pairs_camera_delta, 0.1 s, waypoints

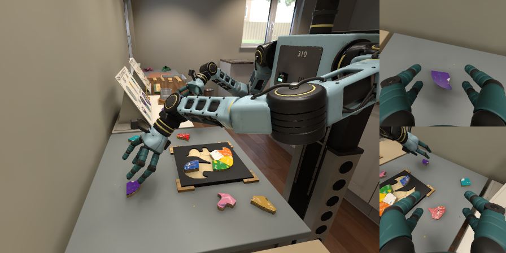R -24 -106 881, -53 78 -35, -77 -26 58, 79, tips 19 -48 131, 19 48 131, -19 48 131, -19 -48 131. L -166 119 574, -62 79 7, -41 -39 83, 80, tips 19 48 131, 19 -48 131, -19 -48 131, -19 47 131. Base. Camera 422, 1 -91 -41

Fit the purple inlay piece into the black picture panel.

R: position x=+0 y=+0 z=+0 rotation rx=-0.1 ry=-0.1 rz=+0.0 grip=-1 thumb thumb_x=+0 thumb_y=+0 thumb_z=+0 index index_x=+0 index_y=+0 index_z=+0 middle middle_x=+0 middle_y=+0 middle_z=+0 ring ring_x=+0 ring_y=-1 ring_z=+0 | L: position x=-14 y=+9 z=-7 rotation rx=-1.1 ry=-9.3 rz=-3.6 grip=-1 index index_x=+0 index_y=+0 index_z=+0 middle middle_x=+0 middle_y=+0 middle_z=+0 ring ring_x=+0 ring_y=+0 ring_z=+0 | base forward=+0 left=+0 turn_left=+0.0
